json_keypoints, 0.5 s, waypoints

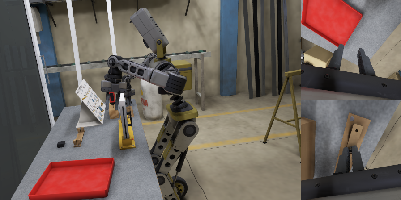R 262 -442 787, 1 1 -100, -87 -50 -1, 8. L 364 403 1062, 21 13 -97, -96 -16 -23, 32. Base. Camera 314 1518 1436, -11 -95 -31, -99 14 -8
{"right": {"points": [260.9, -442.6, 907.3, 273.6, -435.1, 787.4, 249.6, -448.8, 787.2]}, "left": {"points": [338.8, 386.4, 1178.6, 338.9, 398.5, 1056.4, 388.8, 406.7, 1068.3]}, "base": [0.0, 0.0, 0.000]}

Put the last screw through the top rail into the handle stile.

{"right": {"points": [262.2, -427.9, 962.7, 271.5, -422.3, 842.8, 254.1, -432.2, 842.6]}}
